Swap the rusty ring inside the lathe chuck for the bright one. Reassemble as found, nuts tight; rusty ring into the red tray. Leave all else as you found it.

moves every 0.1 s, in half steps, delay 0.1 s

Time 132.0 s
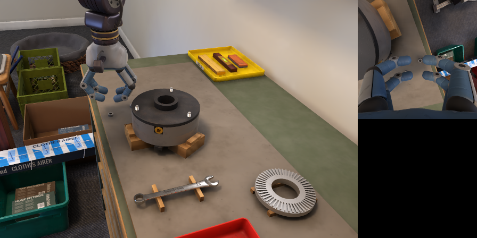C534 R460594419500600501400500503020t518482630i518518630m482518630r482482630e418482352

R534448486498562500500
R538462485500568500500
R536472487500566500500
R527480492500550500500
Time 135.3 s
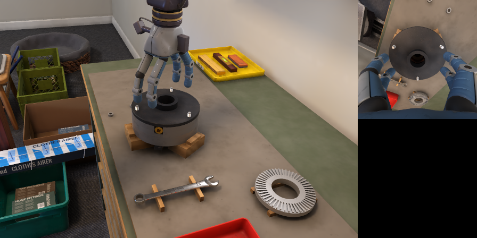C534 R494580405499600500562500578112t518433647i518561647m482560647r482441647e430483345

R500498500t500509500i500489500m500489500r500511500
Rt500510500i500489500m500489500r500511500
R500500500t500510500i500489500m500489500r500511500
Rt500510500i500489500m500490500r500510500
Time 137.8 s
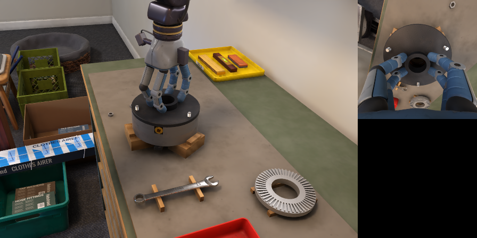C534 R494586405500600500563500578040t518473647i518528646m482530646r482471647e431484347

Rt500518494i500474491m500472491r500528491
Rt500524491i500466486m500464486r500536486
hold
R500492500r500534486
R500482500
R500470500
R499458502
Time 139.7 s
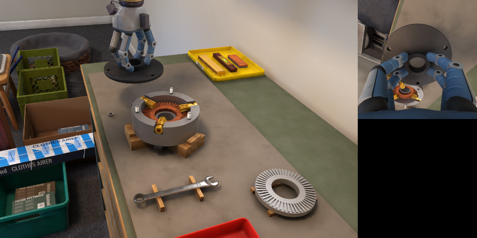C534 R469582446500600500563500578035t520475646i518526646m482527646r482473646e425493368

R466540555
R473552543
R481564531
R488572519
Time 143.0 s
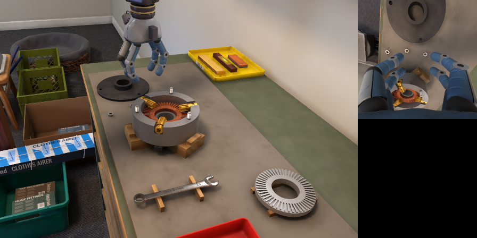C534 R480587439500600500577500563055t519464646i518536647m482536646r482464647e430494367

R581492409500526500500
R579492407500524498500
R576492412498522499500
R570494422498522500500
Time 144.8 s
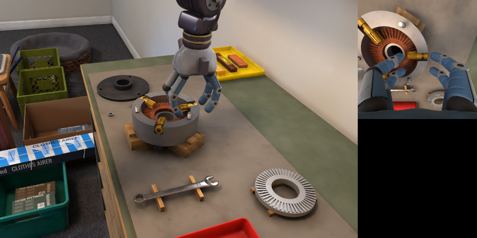C534 R509591406500600500593500536055t519464646i518536647m482536646r482464647e442492352

Rt500508500i500492500m500492500r500508500
Rt500505500i500495500m500495500r500505500
Rt500505500i500495500m500495500r500505500
Rt500504500i500495500m500495500r500505500
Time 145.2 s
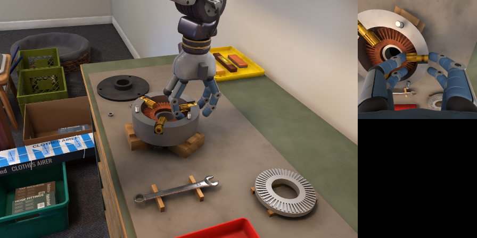C534 R509593406500600500593500536043t519471646i518530647m482530646r482470647e443492352

Rt500503499i500495499m500496499r500504499
Ri500494499m500497499r500504499
Rt500505499i500493498m500496499r500504499
hold
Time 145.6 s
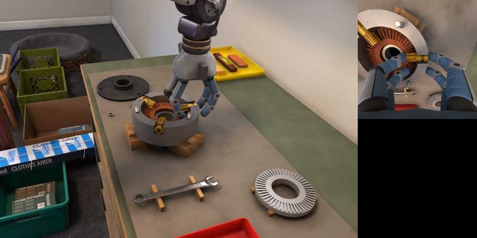C534 R509593406500600500593500536041t519471646i518528647m482525646r482475646e443492352

hold
R500488500
R500476500
R502466501
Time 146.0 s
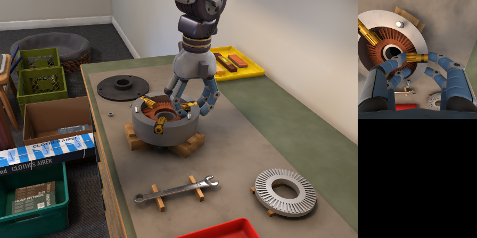C534 R509592406500600500593500536040t519472647i518528647m482523645r482477646e443492351

R502462501498498500500
R510466506
R520476514500500500500
R537494524
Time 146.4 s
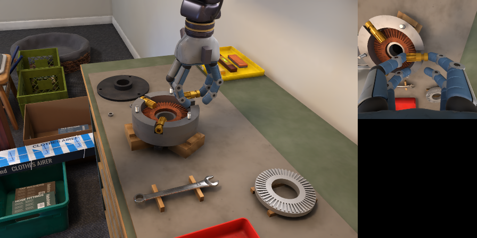C534 R511584407500600500593500536040t519472647i518528647m482523645r482477646e442491351

R553508535
R563524540
R563534540
R553548533
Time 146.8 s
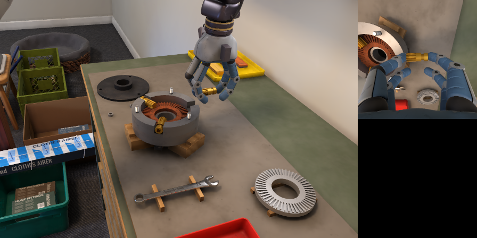C534 R522587415500600500593500536040t519472647i518528647m482523645r482477646e450499357

R539560524
R522572515
R510578508
R502564501
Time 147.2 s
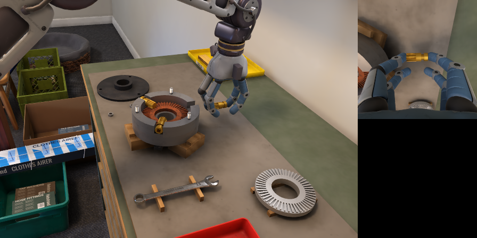C534 R530601419500600500593500536040t519472647i518528647m482523645r482477646e459511363

R500542500
R500520500
hold
hold
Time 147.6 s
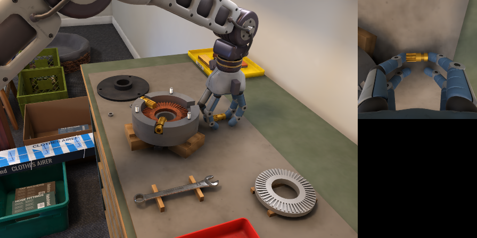C534 R530609420500600500593500536040t519472647i518528646m482523645r482477646e461514365

Rt500502500i500497500
R500500500t500499500i500500501
Ri500501500m500501500r500499500
R500500500500498500500i500501500
Rt500499500i500502500m500502500r500498500
Ri500502500m500502500r500498500
Rt500495500i500506500m500506500r500494500
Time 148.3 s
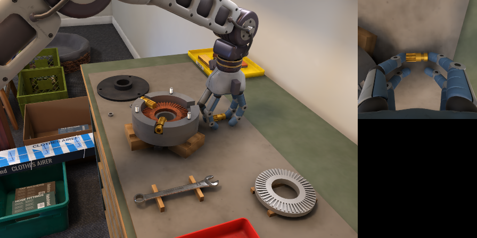C534 R530609420500600500593500537043t519470647i518529646m482524645r482476646e461514365

Rt500494500i500509500m500510501r500490501
Ri500510500m500510501r500491501
R500498500t500498500i500506500r500493501
R500486500i500502500
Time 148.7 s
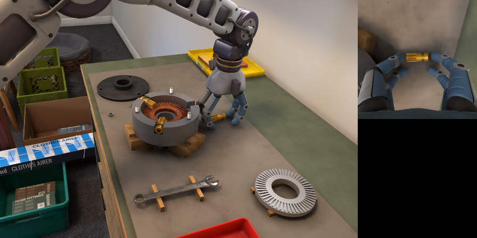C534 R530609420500600500593500537057t519464647i518538646m482533646r482467646e461514365

R498466500500502500500i500498500
R491440498500506500500i500497500
R483422498500510500500
R472418494500516500500
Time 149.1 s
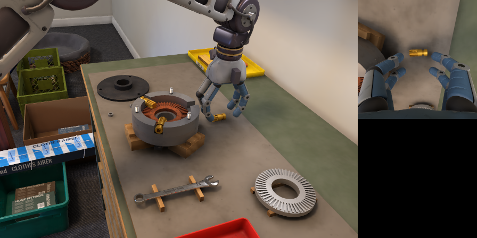C534 R529599419500600500594500534057t519464647i518537646m482535646r482465647e459511363

R461426493500524500500
R446436490500532500500
R431448488499540502500
R414456486499550502500
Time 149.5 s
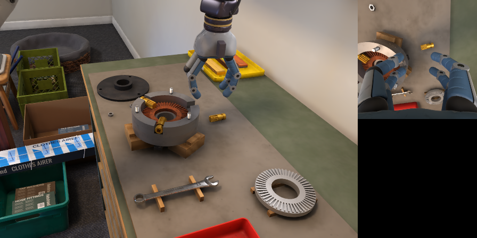C534 R519584418501600500599499514056t519464647i518536646m482535646r482465647e450501359

R401460482498560500500
R397462481500564500500
R401468482500562500500
R414478486498552500500
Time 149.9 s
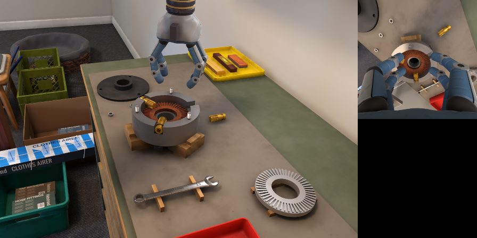C534 R497575414501600500595500470056t519464647i518536646m482535646r482465647e435488351

R431494488499542502500
R448512490500532502500
R461528493500524500500
R472546496500516500500
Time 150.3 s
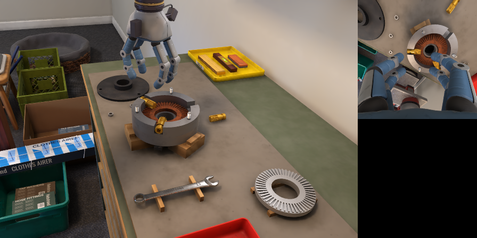C534 R483575411501600500582500443056t519464647i518536646m482535646r482465647e425481345

R483556498500512502500
R491550498
R498536499500502500500
R500518500
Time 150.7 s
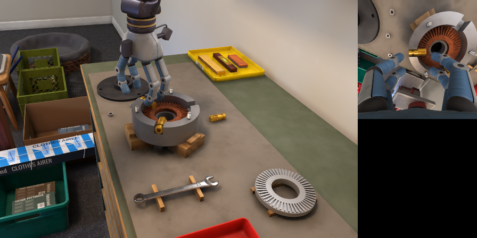C534 R480586411500600500578500437056t519464647i518536646m482535646r482465647e424482347

hold
R500498500
hold
hold
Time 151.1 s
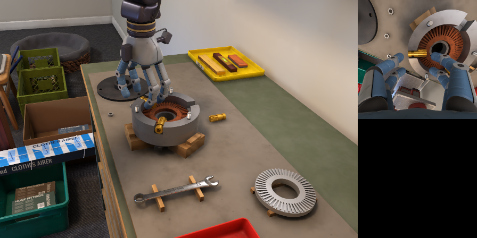C534 R480587411500600500578500437056t519464647i518536646m482535646r482465647e425482347

R500502500
R500512500
R500522502
R500526502
R500526500t500502500i500498500m500498500r500502500
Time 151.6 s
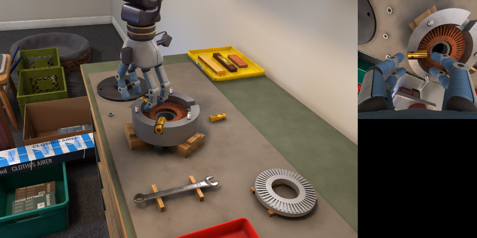C534 R480590411500600500578500437056t519464647i518536646m482535646r482465647e426483348

R500516500t500506500i500495500m500495500r500505500
Ri500492500
Rt500506500i500495500m500495500r500505500
Rt500506500i500495500m500495500r500505500
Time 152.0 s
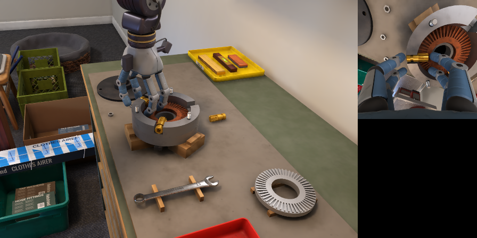C534 R480593411500600500578500437047t519469647i518532647m482532647r482468647e427484349

Ri500501500m500495500r500505500
Rt500502499i500497499m500498499r500503499
Rt500503499i500494499m500496499r500504499
hold
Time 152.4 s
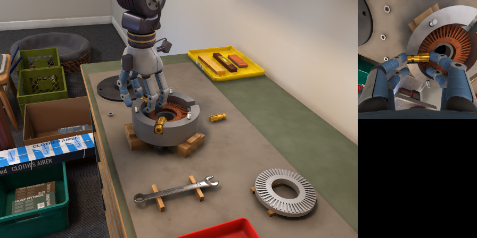C534 R480593411500600500578500437042t519473647i518531647m482527646r482473647e427484349

Rt500504499i500492499m500496499r500504499
Rt500505499i500493499m500497500
Ri500494499
R500490500
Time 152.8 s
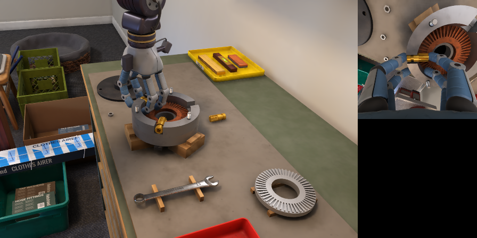C534 R480593411500600500578500437040t519473647i518529646m482523645r482477645e427484349

R500476500
R500466500
R502462500500498500500
R510462500500494500500
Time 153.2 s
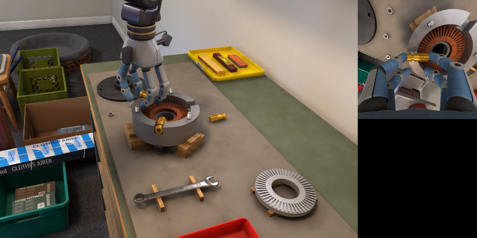C534 R480588411500600500578500437040t519473647i518529647m482522646r482478645e425483348

R522470499500490500500
R541486498500482500500
R559498498500474500500
R584506498500462500500
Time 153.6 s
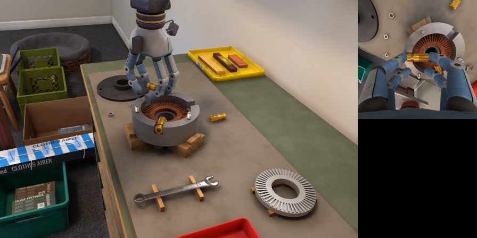C534 R487583411500600500584500446040t519473647i518529647m482522646r482478645e427483347

R606510495500450500500
R620514494500444500500
R624514495500444500500
R624514495502444500500
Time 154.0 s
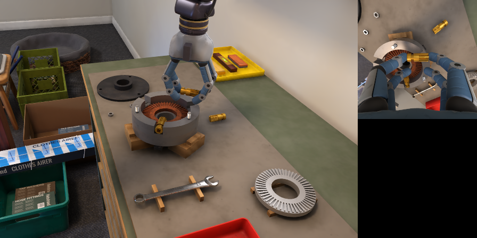C534 R510585410499600500598501481040t519473647i518529647m482522646r482478645e440491352

R618514494501444498500
R603518494500450498500
R583526496500460498500
R565540497502470500500
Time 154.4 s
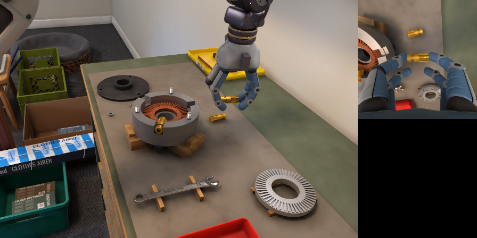C534 R535589408499600499598501520040t519473647i518529647m482522646r482478645e457505356

R549552499502478500500
R534568498500484498500
R521574501500490498500
R510562500
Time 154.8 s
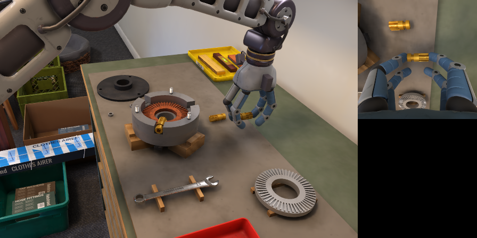C534 R544601408500600500594500535040t519473647i518529647m482522646r482478645e467516359

R504540499
R500518500
hold
R498504500500498500500
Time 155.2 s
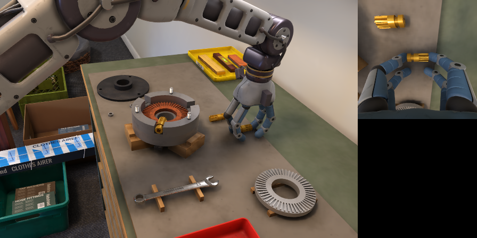C534 R545609408500600500593500536040t519473647i518529646m482522646r482478645e469520360

hold
hold
R500500500500500500500
hold
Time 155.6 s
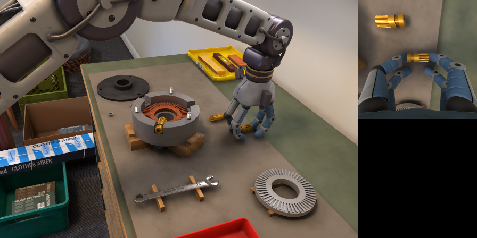C534 R545609408500600500593500536040t519473647i518529646m482522646r482478645e469519360

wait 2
Rt500504499i500495499
R498502500t500502500i500498500
Rt500499500i500501500
Rm500501500r500499500
Rt500499500i500501500m500502500r500498500
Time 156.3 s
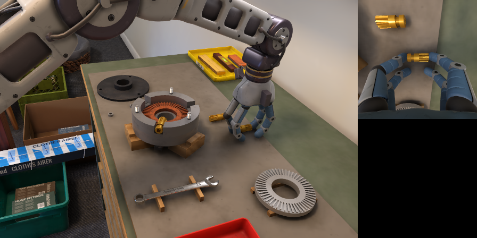C534 R545609408500600500593500536041t519473647i518530646m482522646r482478645e469519360

Rt500499500i500501500
Rt500497500i500503500m500503500r500497500
Rt500492500i500507500m500508500r500492500
Rt500490500i500510501m500511501r500490501
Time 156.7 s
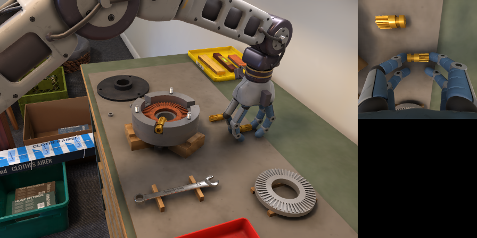C534 R545609408500600500593500536044t519471647i518531646m482525646r482475645e469519360

R500498500t500491500i500511501r500491501
R500484500500498500500t500496500i500510501m500507501
R498464500t500501500m500503500
R491436498500494500500i500498499
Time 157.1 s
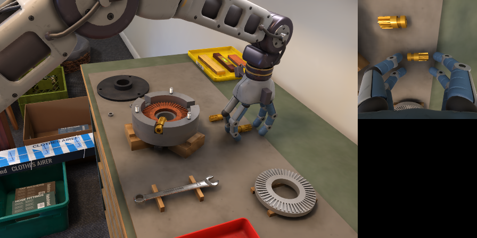C534 R545606408500600500593500537064t519462647i518542647m482535647r482466646e469519359

R482418494500488500500i500495499r500499500
R469418489500480500500t500501500i500494500
R455434484498474500500i500495500
R439448478499464502500
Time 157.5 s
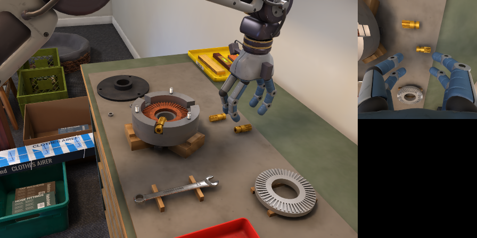C534 R540590406500600500588499547058t519464647i518538646m482535646r482465646e463511357

R426460473500454502500
R408468467500442500500
R392474462500434500500
R390478461500434500500
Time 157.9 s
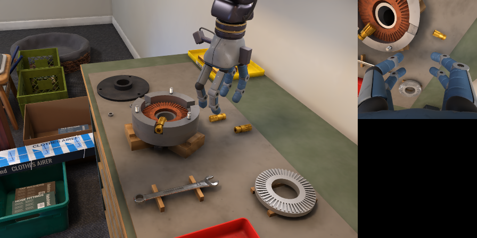C534 R522582400501600500564500577056t519464647i518536646m482535646r482465646e450495350

R399484465500438502500
R419490470499450502500
R441502477499464502500
R460518487500474502500
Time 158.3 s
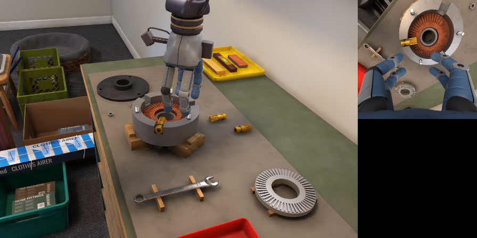C534 R501579392500600500526500596056t519464647i518536646m482535646r482465646e433483340

R473532492500484500500
R486536495500492500500
R495534497
R500520498
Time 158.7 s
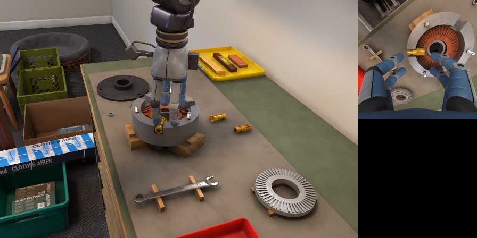C534 R496586391500600500516500599056t519464647i518536646m482535646r482465646e429481339

hold
R500500500
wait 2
R500502500500498500500
R500512498
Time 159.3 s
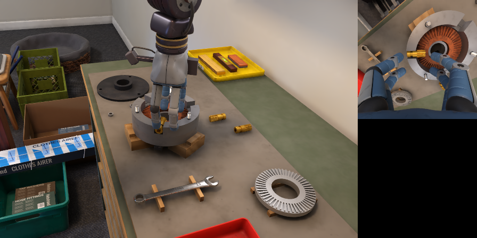C534 R496588391500600500516500599056t519464647i518536646m482535646r482465646e430481339

R497522497
R498526499
R500524500t500502500i500498500m500498500r500501500
R500516500500502500500t500505500i500495500m500495500r500505500
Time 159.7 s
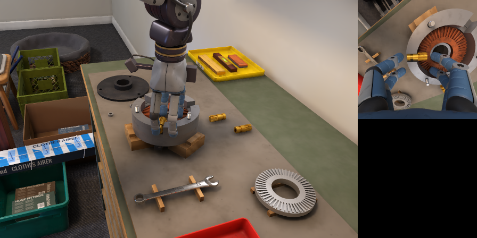C534 R496592390500600500515500599056t519464647i518536646m482535646r482465646e431482340

Rt500509500i500492500m500492500r500508500
Rt500505500i500495500m500495500r500505500
Rt500505500i500495500m500495500r500505500
Rt500504500i500495500m500495500r500504500
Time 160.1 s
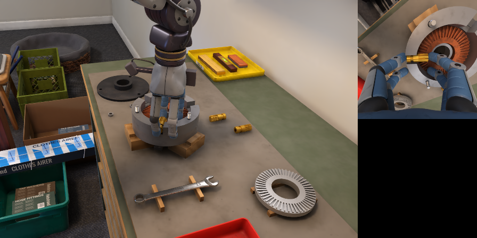C534 R496593390500600500516500599043t519471647i518530647m482530647r482471646e432482341

Rt500504499i500495499m500495499r500505499
R500500500500498500500i500495499
Rt500505498i500493498m500496499r500504499
Rt500505499i500493499
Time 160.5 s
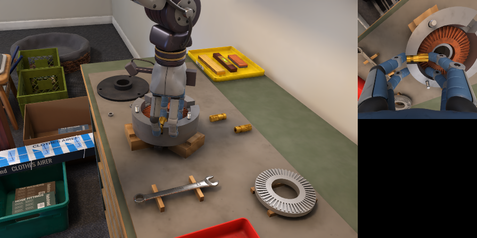C534 R496593390500600500515500599041t519472647i518529647m482525646r482476646e432482341

hold
R500498500
R500490500
R500478500
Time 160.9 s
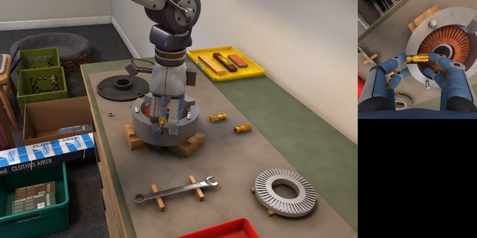C534 R496593390500600500515500599040t519472647i518529647m482523645r482477645e432482341

R500468500
R502462500498502500500
R508458500498504500500
R515458503500508500500
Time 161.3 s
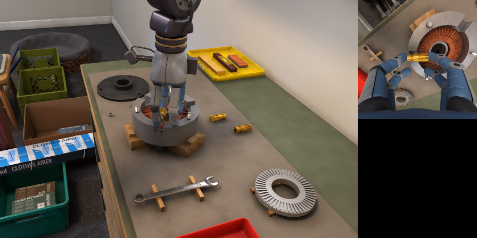C534 R496586390500600500516500599040t519472647i518529647m482522645r482478645e430481339

R525470502500514500500
R537484501500522500500
R558498501500532500500
R577510502500544500500
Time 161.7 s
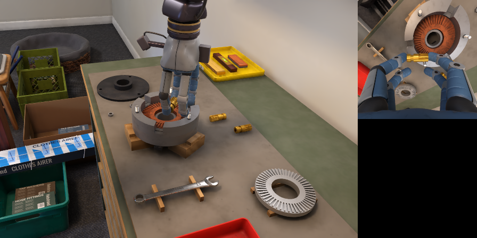C534 R503580390500600500529500596040t519472647i518529647m482522645r482478645e431482339

R596520504500556500500
R608522503500562500500
R612522502500564500500
R606522504500560498500
